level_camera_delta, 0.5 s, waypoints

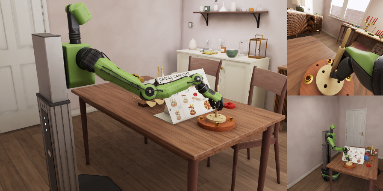R 420 565 1545, 20 94 26, 85 -3 -53, 16, tips 16 30 124, 24 62 126, 6 60 125, -10 43 56. Base. Camera 672, -1 30 95, 100 2 0

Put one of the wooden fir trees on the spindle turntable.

R500500500500500500520t500491500i500511500m500512500r500497509 B500500500
